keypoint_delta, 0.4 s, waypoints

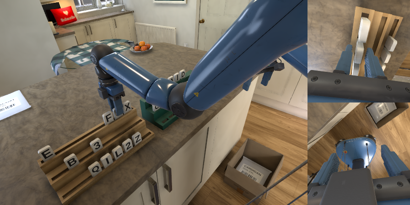R 431 433 701, -2 100 4, 95 1 31, 94. L -183 413 554, 1 100 -1, 69 -1 -72, 30. Base. Camera 549, -5 57 82, 100 8 0

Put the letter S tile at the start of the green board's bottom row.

R500500501501500498501500498 L501502500481500519519500480 B500500500
